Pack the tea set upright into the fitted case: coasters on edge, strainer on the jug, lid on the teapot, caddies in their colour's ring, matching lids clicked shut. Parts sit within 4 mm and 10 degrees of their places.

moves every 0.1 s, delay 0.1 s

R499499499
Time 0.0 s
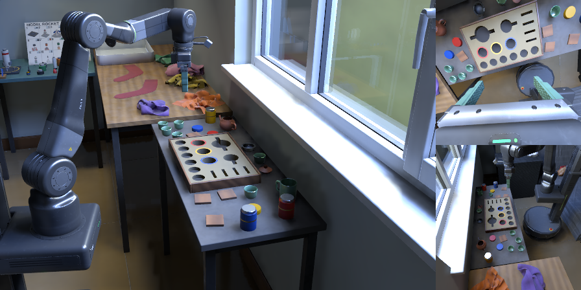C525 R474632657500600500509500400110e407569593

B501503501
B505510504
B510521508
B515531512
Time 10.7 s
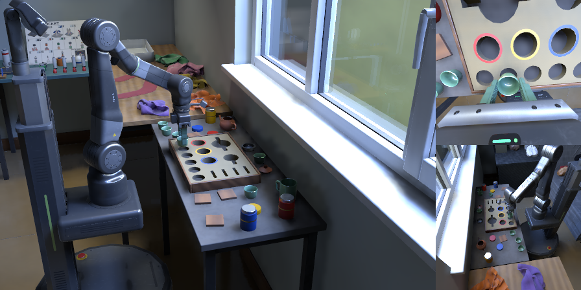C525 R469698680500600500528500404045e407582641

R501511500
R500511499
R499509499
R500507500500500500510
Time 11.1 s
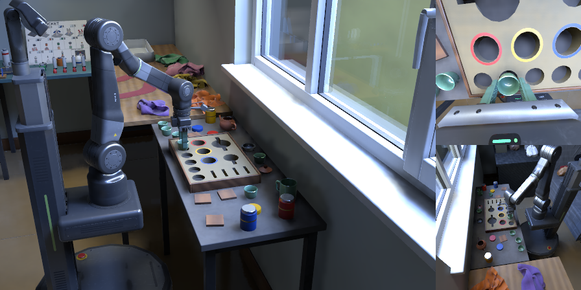C525 R469702680500600500528500404045e409583644

R500504500500500500509
hold
hold
hold
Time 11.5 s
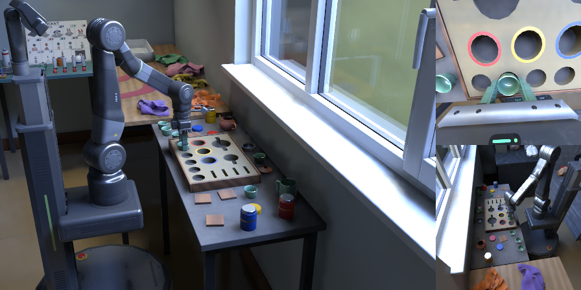C525 R469704680500600500528500404052e410583645

hold
hold
hold
R500490500
R499480501
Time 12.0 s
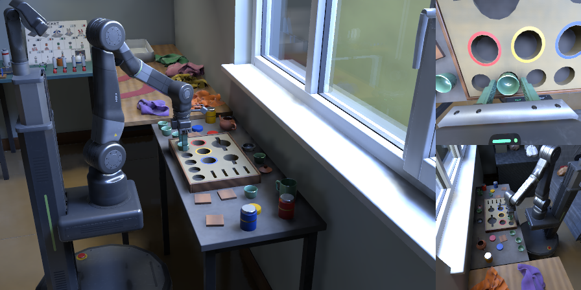C525 R469702680500600500528500404054e409583644

R497471508
R495468518500500500510
R493479533
R490495545
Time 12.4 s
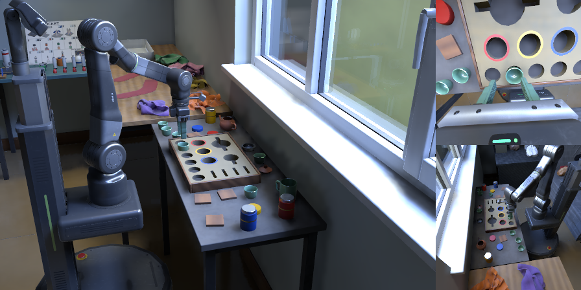C525 R467691688501600500528500404054e405582640

R488506550
R488511550
R488515548
R489518544
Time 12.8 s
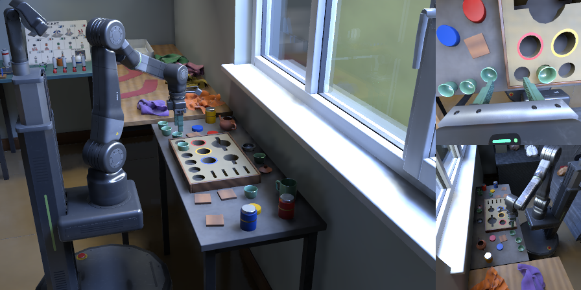C525 R461695710501600499528499404064e410584653

R493517530
R496514515
R498507505
R500502501
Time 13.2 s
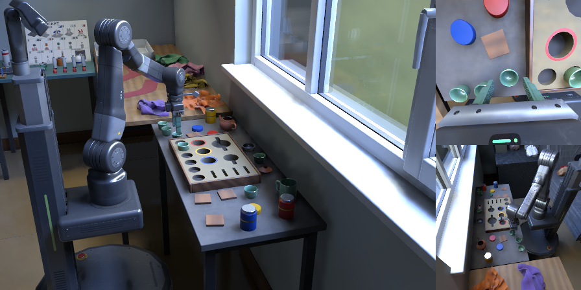C525 R459701719500600499528499404064e413586661

hold
R500500499
hold
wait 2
R501507498
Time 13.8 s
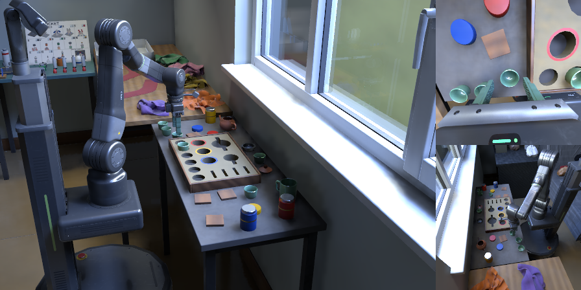C525 R459701719500600500528500404064e413586661

R501515496
R501517496
R500515498500500500471
R500509499
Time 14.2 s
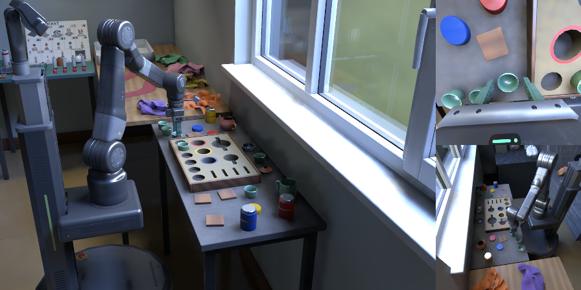C525 R459708718500600500528500404064e415587665

R500503500
hold
hold
R500500499
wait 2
R500491499
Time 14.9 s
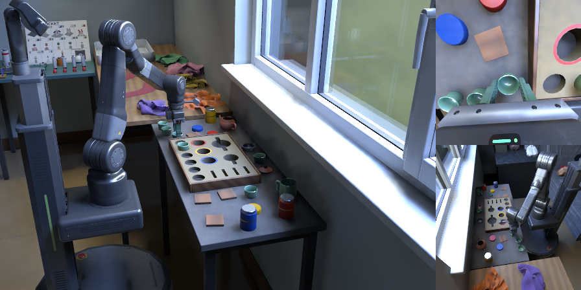C525 R459708718500600500528500404045e415588665

R500481498
R501468493
R503459486
R507464472
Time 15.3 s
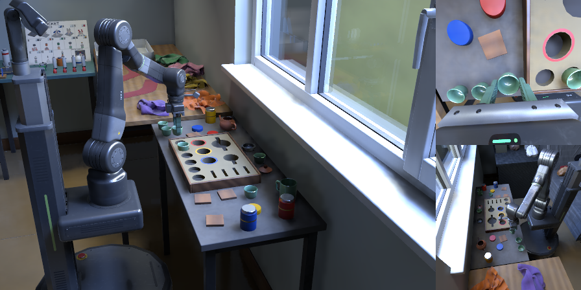C525 R460696715500600500528500404045e411585656

R510475460
R512485453
R513491451
R513496450
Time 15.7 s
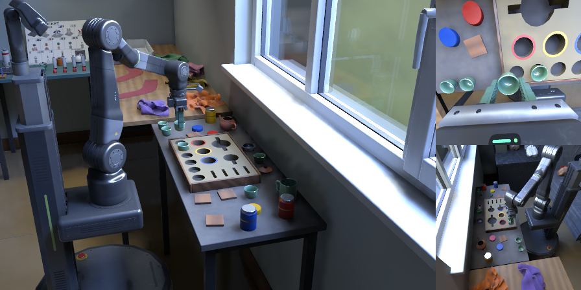C525 R465688696500600500528500404045e406583642

R512499450
R513501450
R513503450
R513506450
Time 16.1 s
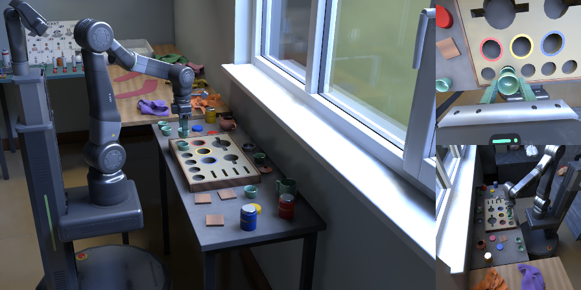C525 R471688674500600500528500404045e401582636

R513508451
R512513452
R512516456
R508516470
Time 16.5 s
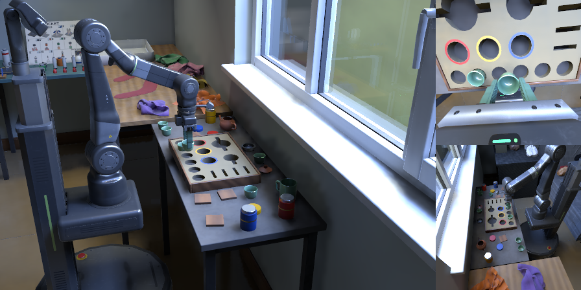C525 R477693654500600500528500404045e402582636

R504513484
R502508494499499500500
hold
hold
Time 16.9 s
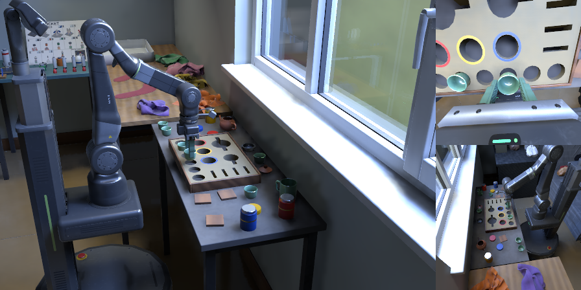C525 R478697650500600499529499404045e405582637

R500500500
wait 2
R499505500
R499510500
R500512500
R500511500
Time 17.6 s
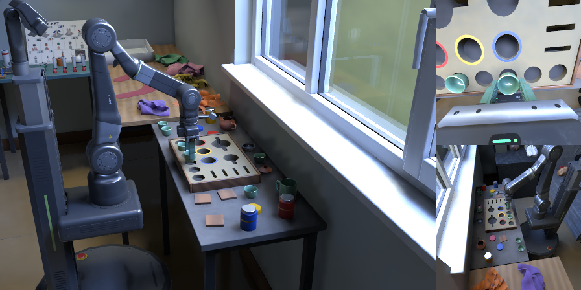C525 R478700650500600499529499404045e408582638

R499509500
R499507500500500499510
R500503500500500500509
hold
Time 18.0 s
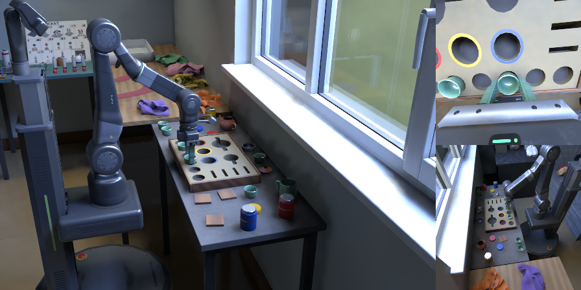C525 R478703650501600499529499404045e410583639

R500500500
hold
hold
hold
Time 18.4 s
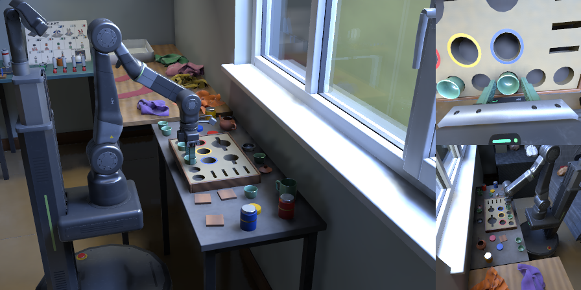C525 R478703650500600499529499404054e410583639

hold
R500491500
R501481499
R507470493
R515464486500500500510
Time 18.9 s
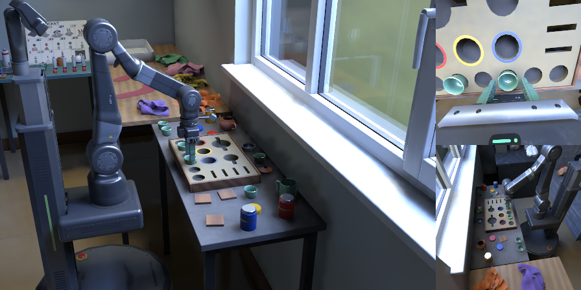C525 R479696648500600500529499404054e406582637

R525472477
R533484470
R537493466
R538498465
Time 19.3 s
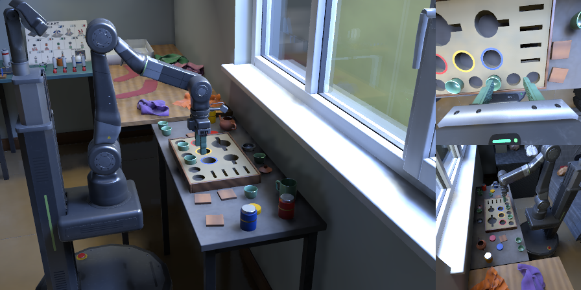C525 R493687636500600500529500404064e412583637

R538501465
R538504466
R538506466500501499500
R537508466
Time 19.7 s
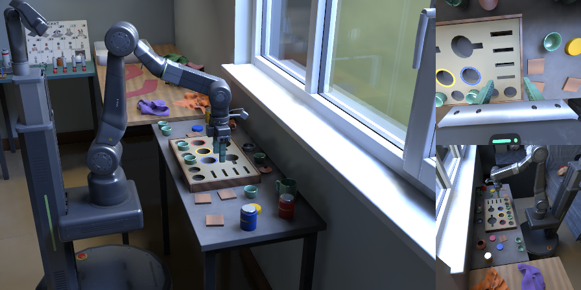C525 R510688621500600500528500404064e429586636

R537510466
R536513467
R534517468
R531519471
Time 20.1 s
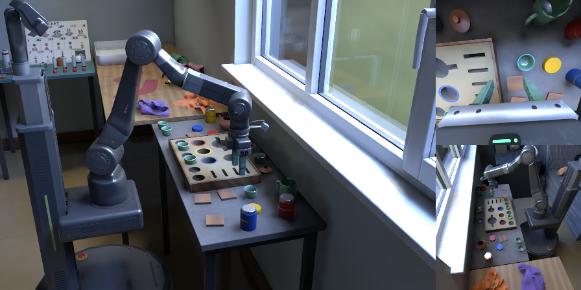C525 R526694607500600500528500404064e447593630

R521517480
R510513490
R503506498
hold
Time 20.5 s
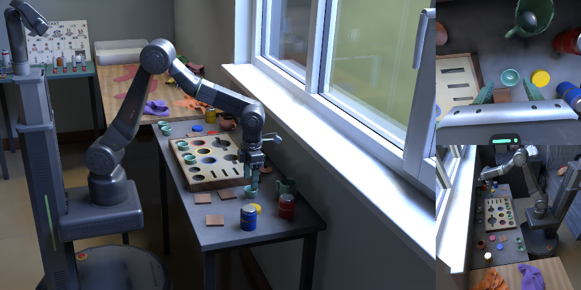C525 R532700601500600500528500404064e455597628

R499499501
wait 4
R498498501
hold
hold
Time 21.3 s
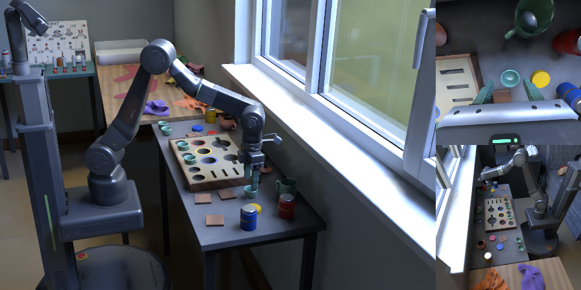C525 R532700601500600500528500404064e455597628

hold
R499508498
R500516497499500500500
R500518498
R500515499500500500471
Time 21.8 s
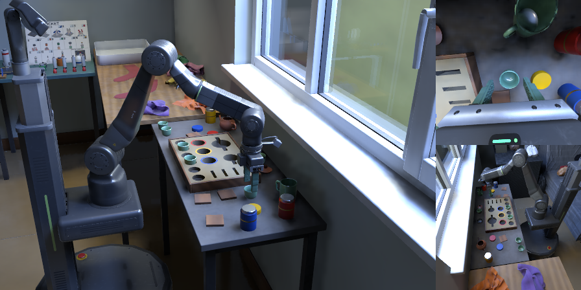C525 R533705600500600499528499404064e458599627

R499509500
hold
hold
R499499500
